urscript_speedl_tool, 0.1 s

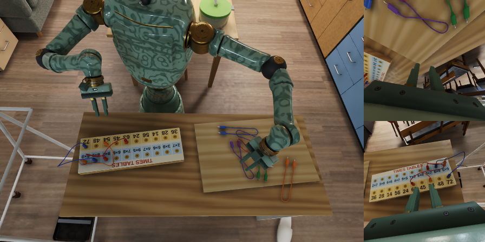R -299 770 427, 8 77 -63, -99 -1 -14, 25. L 290 808 228, -36 91 -23, 52 -1 -86, 25. Base. Camera 1849, 4 89 46, 100 -4 0

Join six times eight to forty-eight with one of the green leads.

speedl(in_tool([0.042, 0.122, 0.035, 0.05, -0.19, 0.03]), a=5) # right
rq_move(198) # right
speedl(in_tool([0.138, 0.137, -0.028, -0.57, -0.15, -1.22]), a=5) # left
rq_move(197) # left
set_base([0.000, 0.000, 0.00])
